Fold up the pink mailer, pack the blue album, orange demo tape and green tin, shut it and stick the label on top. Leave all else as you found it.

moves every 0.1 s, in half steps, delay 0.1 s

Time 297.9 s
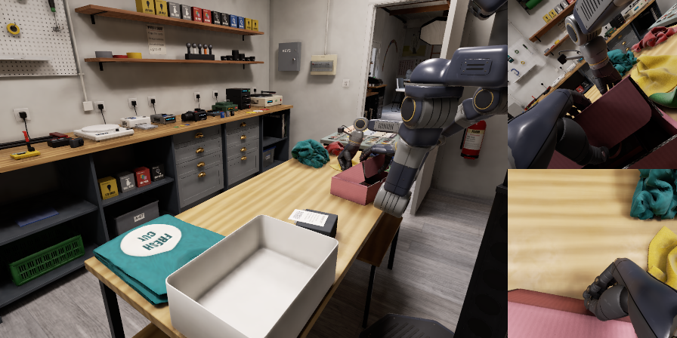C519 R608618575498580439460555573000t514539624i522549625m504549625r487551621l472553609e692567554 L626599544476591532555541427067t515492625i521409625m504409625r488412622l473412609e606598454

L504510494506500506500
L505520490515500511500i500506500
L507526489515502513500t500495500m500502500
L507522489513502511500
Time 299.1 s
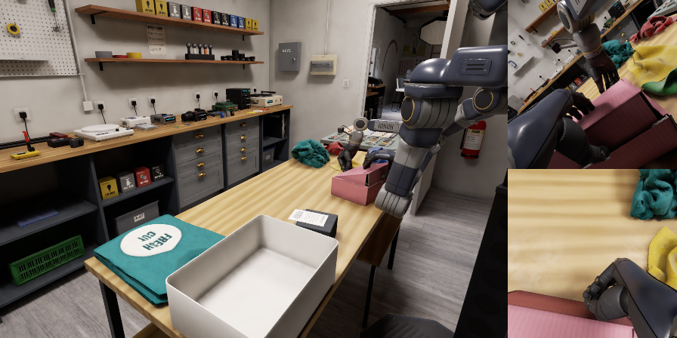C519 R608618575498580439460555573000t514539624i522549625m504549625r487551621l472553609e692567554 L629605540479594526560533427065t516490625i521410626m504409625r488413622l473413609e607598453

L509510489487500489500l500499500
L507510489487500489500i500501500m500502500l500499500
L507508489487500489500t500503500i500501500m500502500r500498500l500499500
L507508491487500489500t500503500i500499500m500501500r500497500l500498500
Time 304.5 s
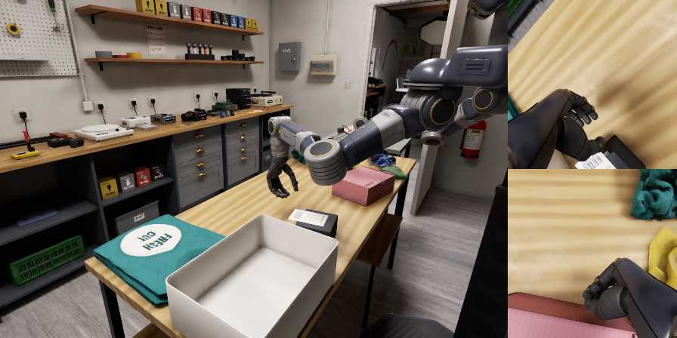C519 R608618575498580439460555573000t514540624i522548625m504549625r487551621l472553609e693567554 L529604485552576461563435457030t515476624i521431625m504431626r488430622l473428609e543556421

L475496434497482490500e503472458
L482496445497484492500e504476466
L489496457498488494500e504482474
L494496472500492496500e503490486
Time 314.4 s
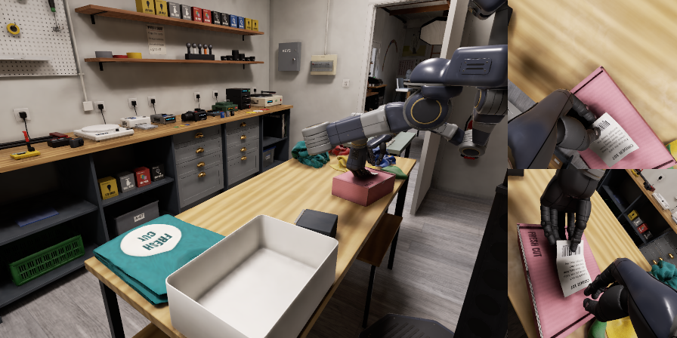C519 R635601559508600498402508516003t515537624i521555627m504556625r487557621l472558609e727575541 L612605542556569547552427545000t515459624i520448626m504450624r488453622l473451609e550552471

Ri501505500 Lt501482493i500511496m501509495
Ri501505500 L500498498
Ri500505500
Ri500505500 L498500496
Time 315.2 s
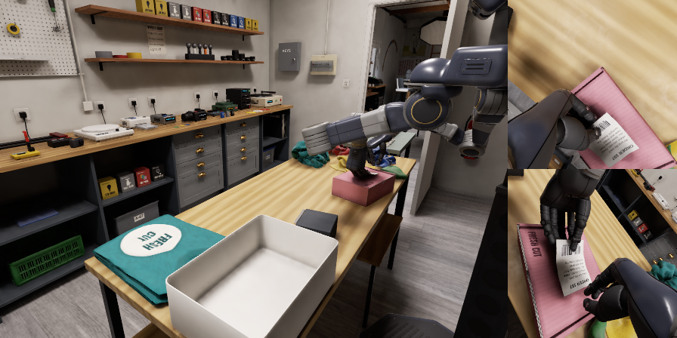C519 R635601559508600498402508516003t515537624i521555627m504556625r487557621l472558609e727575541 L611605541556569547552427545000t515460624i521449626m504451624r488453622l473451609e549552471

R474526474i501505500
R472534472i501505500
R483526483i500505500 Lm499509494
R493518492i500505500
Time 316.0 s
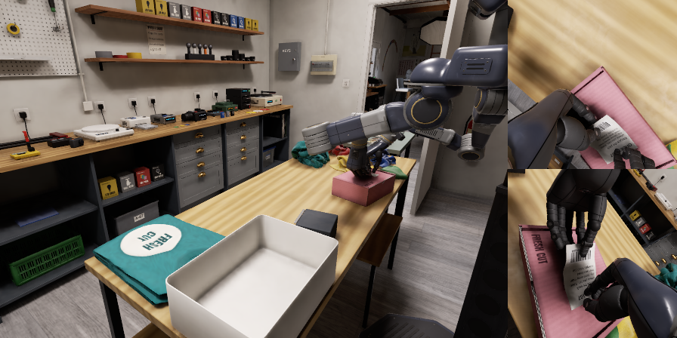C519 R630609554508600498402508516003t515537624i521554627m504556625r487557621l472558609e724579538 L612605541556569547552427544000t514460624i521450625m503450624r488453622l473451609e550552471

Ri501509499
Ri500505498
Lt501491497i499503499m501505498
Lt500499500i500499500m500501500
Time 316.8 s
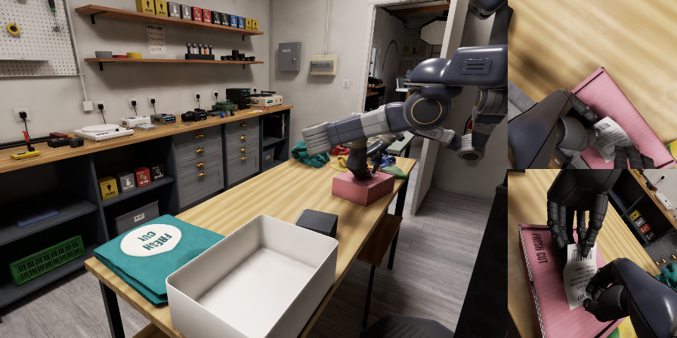C519 R629610554508600498402508516005t515537624i521560624m504555624r487557621l472558609e724579538 L611605541556569547552427545000t514462624i522448626m503448625r488451622l473450609e550552471

Ri500498502 Lt501505500m500491500r500488500l500489500
Ri500498501 Lm501492500r500491500l500492500
Rm500502501 Lm501495500r499494500l500495500
Ri500498500 Li499500500m501497500
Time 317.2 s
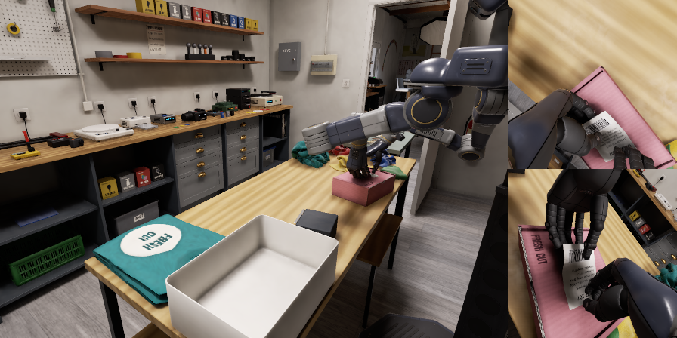C519 R629609554507600498402507516005t515537624i521558626m503556625r487557621l472558609e724579538 L612605542556568547552427544014t515468624i522439626m503438625r488440622l472439609e550552471

Lm501498500r500499500
Lm500502500
L493498492m500503500e494492494
Rm501502501 L483494481
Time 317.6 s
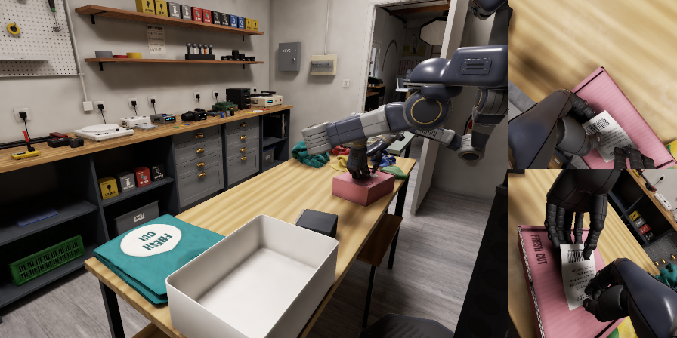C519 R629609554507600498402507516004t515537624i521557626m504556625r487557621l472558609e724579538 L612605542556568547552427545015t515468624i521439626m504435625r487438621l472437609e550552471

Ri500499500 L470492470i500500499
L459490463m500501500
L453492455e474494442
Ri500501500 L442492444e472492424
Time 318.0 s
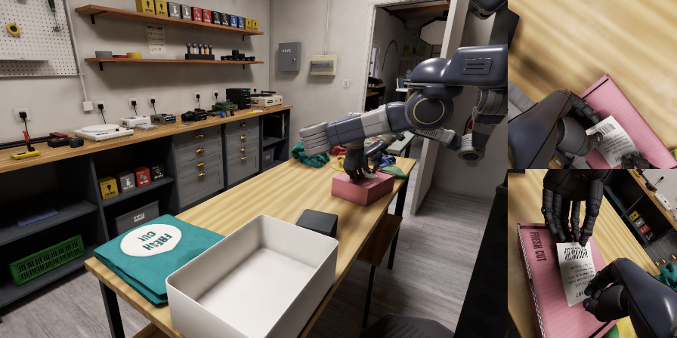C519 R629609554507600498402507516003t515537624i521555625m505556625r487557621l472558609e724579538 L606604536556568547552427545014t515468624i521439625m504438625r488438621l472437609e546552464

Rm499502501 L437498438t500496500i500503500m500505500r500505500l500506500e476496414
Ri500502500 L441512440e484500415
L457538457498502502500t500496500m500505500r500505500l500506500
L481568481496502504500t500496500i500503500m500505500r500505500l501506500
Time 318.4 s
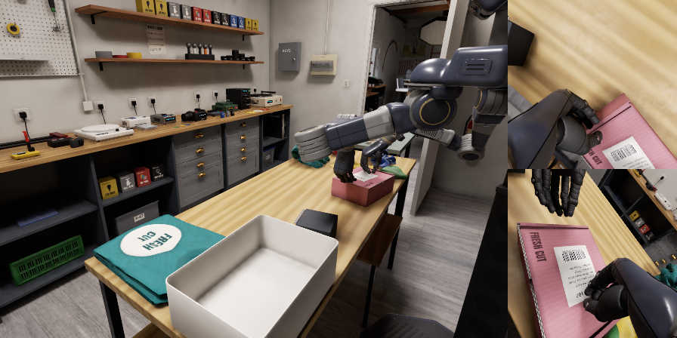C519 R629609554507600498402508516003t515537624i521555625m504556625r487557621l472558609e724580538 L592604524556568547552427544008t515465624i521441625m504442625r488442622l472441609e540551446

Ri500502501 L502572502496500504500t500496500i500503500m500505500r500505500
L513546511498500504500t500496500i500503500m500505500r500505500
Ri500503501 L517524513t500496500i500504500
L519514515t500496500e506504528
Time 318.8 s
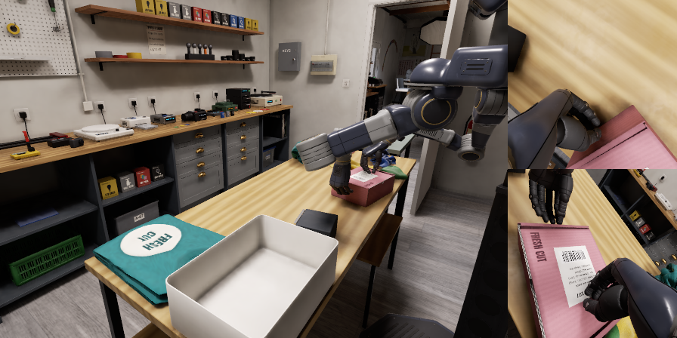C519 R629609554507600498402508516003t515537624i521555625m504556625r487557621l472558609e724579538 L591617523555571545554429545000t515461624i521444625m504448625r488447622l473447610e542556444

L515508511i500504500
Ri501503501m500502502 L508502505t500498500i500501500m500501500
Ri501504501 Lt501493497i500505498m500503498
Rm500503502 L506500502t502486494i499509496m500505497
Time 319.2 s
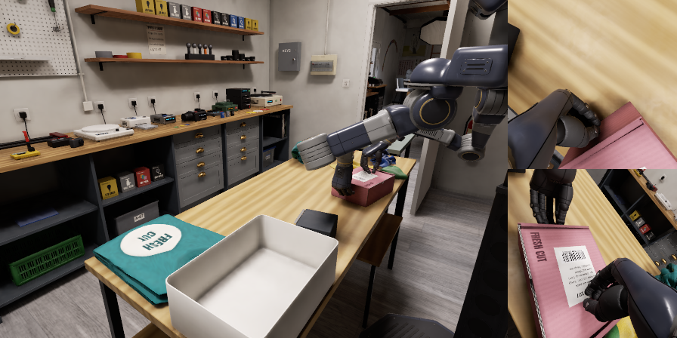C519 R629609554508600498402508516003t515537624i521555625m504556625r487557621l472558609e724579538 L593619525554571545555430545000t515456624i521446626m504449626r488449622l473447609e543557448

Lt502481492i499512495m500506497
R500506494 Lt501490496i499508497m500504498
R491506483 Lt500500499i500503499m500501500
R478506472i500504502 Lt500501500i500502499
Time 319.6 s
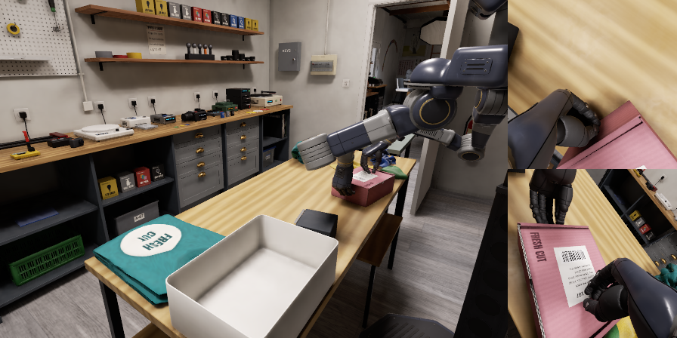C519 R629609554508600498402508516004t515537624i521556625m504556625r487557621l472558609e723579538 L594619525554571545555429545000t515453623i521446626m503450625r488449622l473447609e543557448

R469506466m500504502e475500512 Lt500501500
R467506466m500505502 Lt500498499i500504499m501502499
R467506466i500506502 Lt501490496i499508497m501504498
R465506466i500507502m500505502 Lt502484492i499512495m501506497
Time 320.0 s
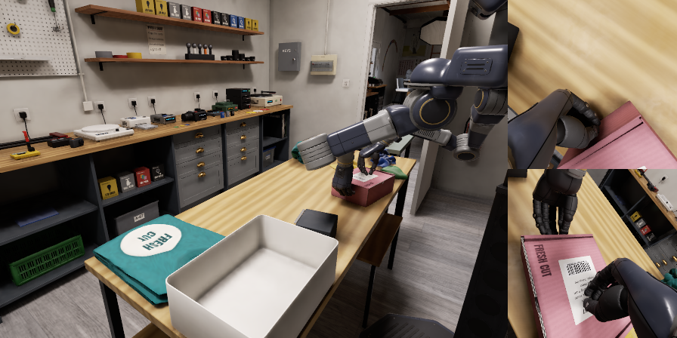C519 R623609548508600498402508516002t515537624i521554625m504555625r487557621l472558609e719580540 L593620525554571545555430545000t515454623i522445626m504450625r488449622l473447609e543557448

R465506464m500505502 Lt501487494i499509496m500505497
R465506464i501508502m500505502 Lt500497499i500504499m500502499
R465506464 Lt500503501i500501500m500501500
R474500472i501508502 Li500501500m501500500
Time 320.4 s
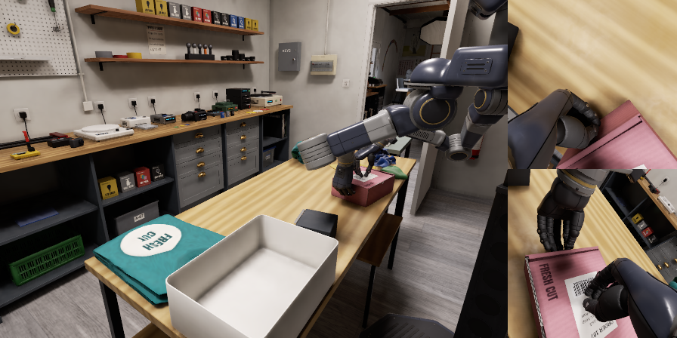C519 R616609542508600498402508516003t515537624i521554625m504556625r487557621l472558609e711580542 L594619525554571545555429545000t515453622i522445625m504451625r488449622l473447609e543557448

R487486485 Lm500501500
R511480515 Lt500495497i499505498m500503498
R540486553i500498499m500498499e538486505 Lt500493497i499506498
R560494576i500495498m500496498e558486500 Lt499501500i500501500m500501500
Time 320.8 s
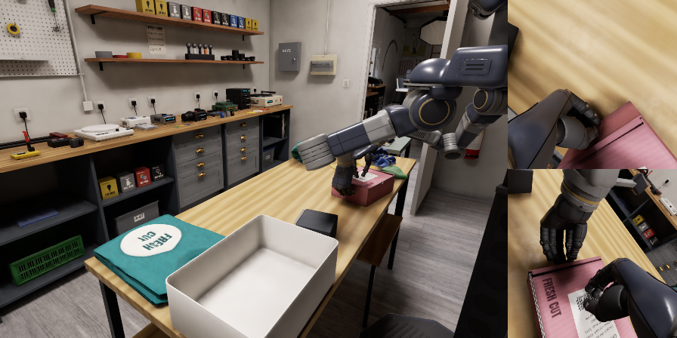C519 R613607540508600498402509516009t515537624i521562627m504560627r487557621l472558609e708579543 L593620525554571545554429545000t515455622i522445626m504450625r488449622l473447609e543557448

R564498582
R551508564i500497499
R526520532
R500522500 Li499502499
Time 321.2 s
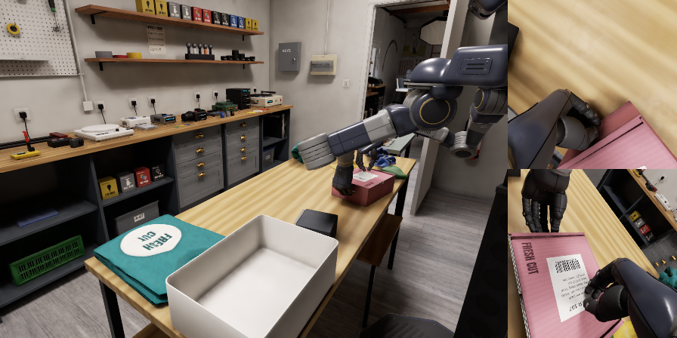C519 R625607556508600498402508516005t515537624i521557625m504557625r487557621l472558609e719578542 L594619525554571545555430545000t515455622i522445626m504451625r488449622l473447609e543557448

R476512480
R463506467i500502501m500501501
R459504463i500504502
R457504461t501503499i500503501 Lt499500500
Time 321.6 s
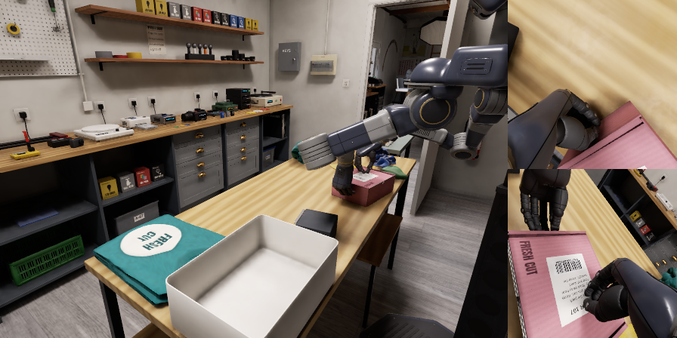C519 R622610554508600498402508516001t514537624i521553624m504554624r487557621l472558609e717579541 L594619525554571545555429545000t515456622i521445626m504451625r488449622l473447609e543557448

R457504461t501500500i500504502e461498513 Lt500497499i500504499m500501499
R459504463i500505502m500503502e461496513 Lt499500500i500502499m500500499
R459504463i500506502m500504502e459498509
R468498468i501507502
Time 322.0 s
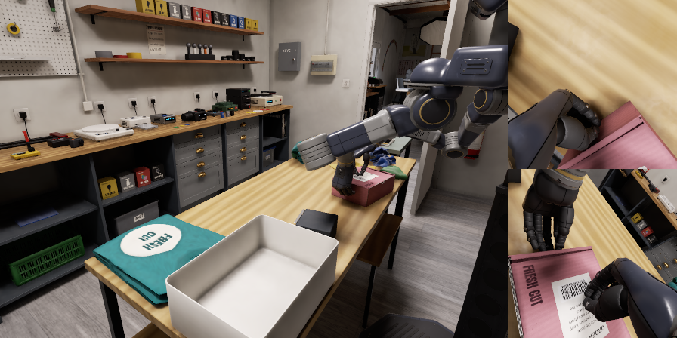C519 R612610547508600498402508516000t515538624i520552624m504554624r487557621l472558609e709578544 L594619525554571545555429545000t515455622i522446626m504451625r488449622l473447609e543557448

R485484483i501508502m499505502
R514478497i501506502m499504502
R549486506i500500501m499500500 Lt499499500
R573496511i500497499m500498499
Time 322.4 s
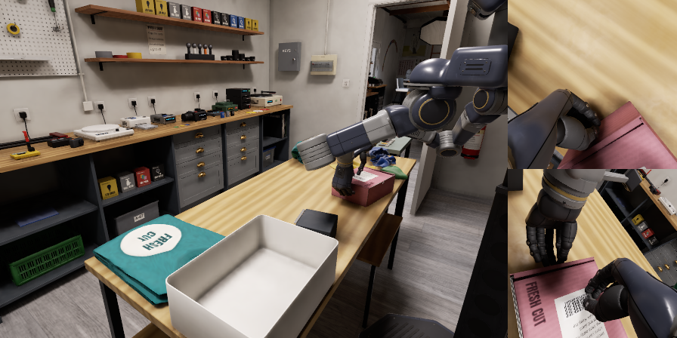C519 R609607543508600498402509516007t515537624i521560626m504558626r487557621l472558609e705578546 L593620525554571545554429545000t515456622i522446625m504450625r488449622l473447609e543557448

R579498512e570510473 Li499502500
R579498512e568504471
R577500512
R561508512 Li500503499
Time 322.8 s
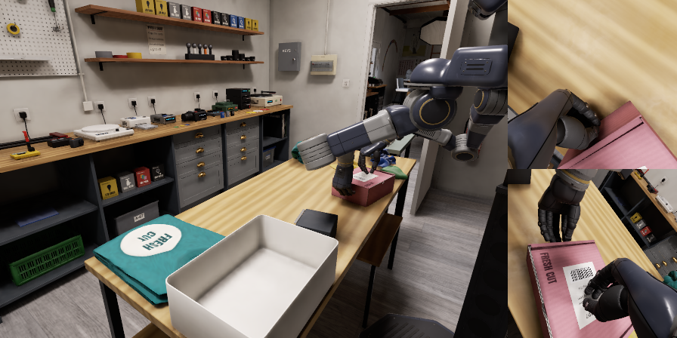C519 R626606546508600498402508516004t515537624i521556625m504557625r487557621l472558609e720580539 L594619525554571545555429545000t515455623i521445626m504450625r488449622l473447609e543557448

R533522508
R502524496
R476512480
R464504469
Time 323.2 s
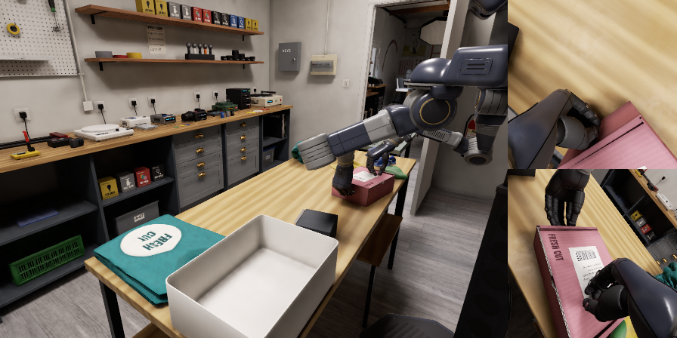C519 R633610547508600498402508516003t515537624i521555624m504555624r487557621l472558609e727582532 L594619525554571545555429545000t514455623i521446626m504450625r488449622l473447609e543557448

R457502465
R457502463i500504502m500502502
R459502463m500503502
R459502463i500505502
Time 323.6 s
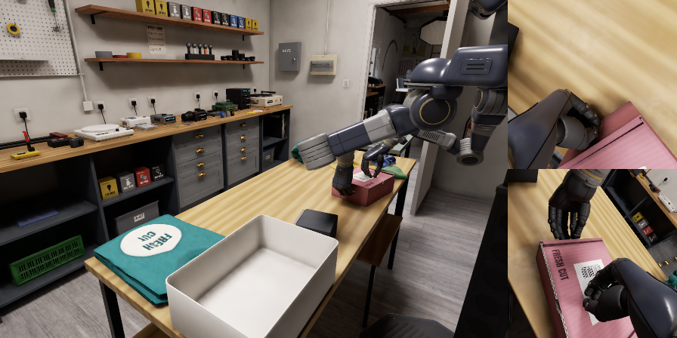C519 R625610541508600498402508516002t515537624i521554624m504554624r487557621l472558609e719583535 L594619525554571545555429545000t514455623i521446626m504450625r488449622l473447609e543557448

R457504465m500504502e457498517
R468504472i500506502
R485504485
Ri501507502m500505502
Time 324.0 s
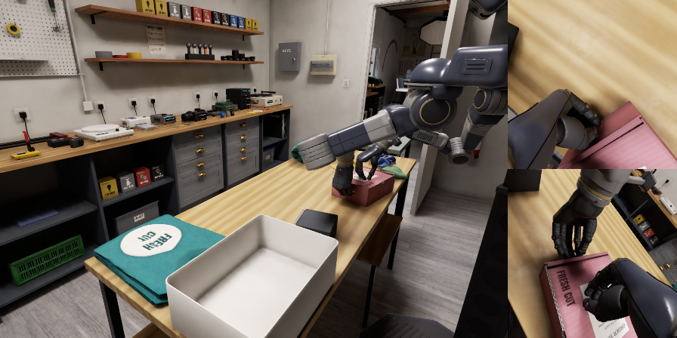C519 R617610535508600498402508516002t515537624i521554625m504555625r487557621l472558609e711583538 L594619525554571545555429545000t514455623i521446626m504450625r488449622l473447609e543557448

R500504496
Ri501508502
R500490496 L496492494
R500464498 L483480483
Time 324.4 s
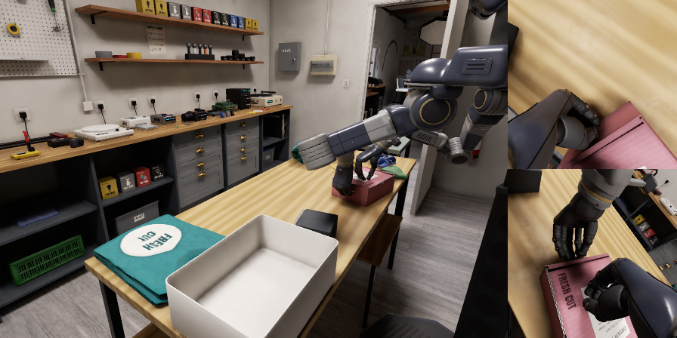C519 R616610534508600498402508516003t515537624i521555625m504556625r487557621l472558609e711583538 L594619525554571545555429545000t515455623i521446626m504450625r488449622l473447609e543557448

R515442507t500491500i500509500m500509500r500509500l501508500 L476466476498500502500t499504502i500498501m500496502r499495502l498496501
R543438519t500483500i500513499m500514499r501513500l500517500 L478452474496502504500t498525505i501478504m499480505r498477505l496480502
R566440531t500476500i500519499m500515499r500524500l500522500 L482442473494504506500t499545503i500458501m498452502r499455502l497457497e483458491
R579444538t500473500i500523499m500524499r500527500l499525500 L486434473493506509500t500551498i499455497m501451499r499454498l500458493e482450497
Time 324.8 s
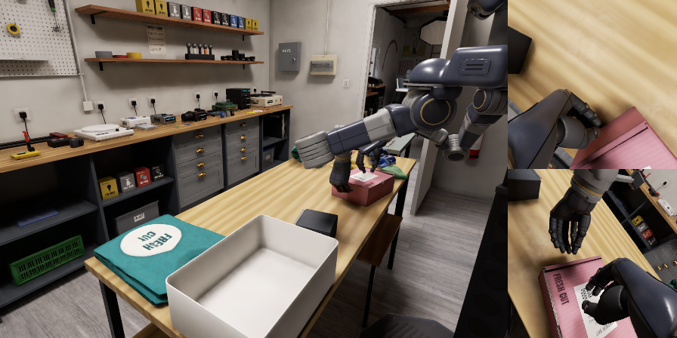C519 R620600536508600498402508516022t515530624i521567626m504566626r487564621l472566609e711580542 L589613521553572544556431546004t513462625i522440628m503444627r487442624l471441611e541553444

R583448540t500473500i500525500m500527500r500523501l500524496 L488432473493506509500t501535495i499470495r502469496l502473493e486454501
R583450540t500475499i500525499m500526501r500526500l501520493 L490430471493506509500m502485496r502485496l503487494e488454501
R583456542500506502500t500483498m500519499l501511495 L492430467493508511500t501506498
R588466546500516506500m500510499 L495432462493510511500m500498499
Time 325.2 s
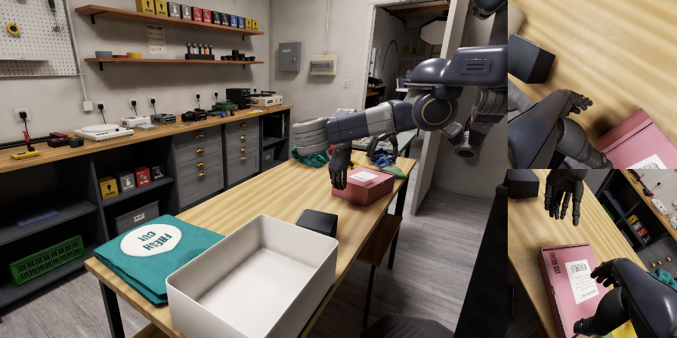C519 R638588545508600498402508516086t515496625i522598626m504597626r488595623l472594607e724577540 L586598515550578538562437547096t514511623i521396625m504396626r487396622l471399604e537543443

R592474547503520508500m500504499l499507497e564508443 L499434460493512511500r500499500
R592478547503522510500e558508438 L499434458493514511500t501500500e494444494
R571484537503518508500 L500450466493510509500e494448494
R533492516 L501478484e496470496
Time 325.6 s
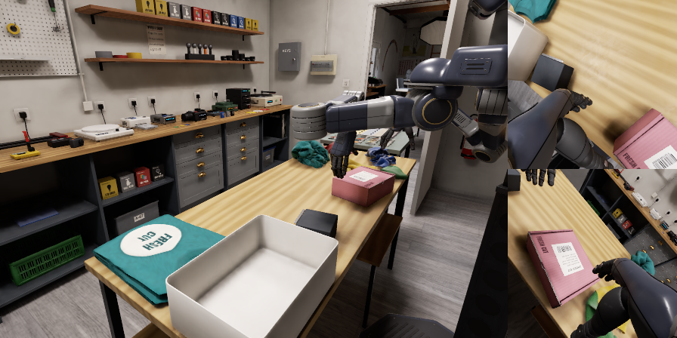C519 R657582555501600499404501530096t515488623i522605624m504606625r487606622l472603603e738579528 L584583506546584529571446544096t515513623i521395625m504394625r488393622l472396603e536532442

R506498502
hold
hold
hold
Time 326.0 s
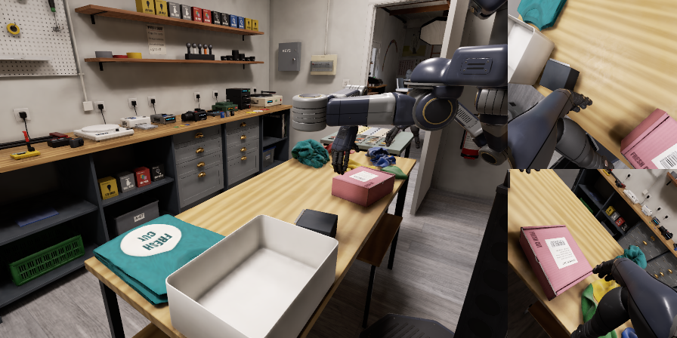C519 R661581557499600500406500533096t515488623i522605624m504606625r487606622l472603603e740579525 L584581504545585527573448544096t515512623i521395625m504394625r488393622l472396603e535528442

hold
R504500498
hold
hold
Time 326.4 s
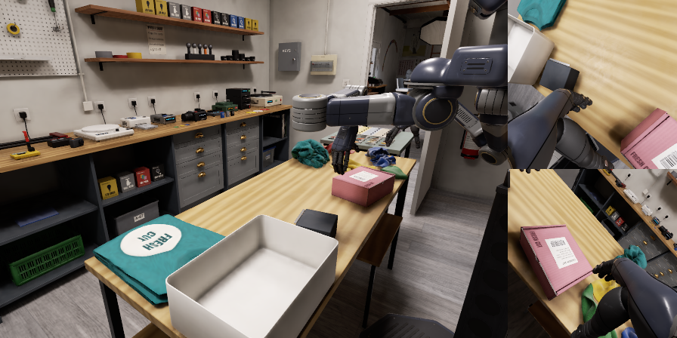C519 R662581557500600500406500533096t515488623i522605624m504606625r487606622l472603603e740579525 L584581504545585527573448544096t515512623i521395625m504394625r488393622l472396603e535528442

hold
hold
hold
hold
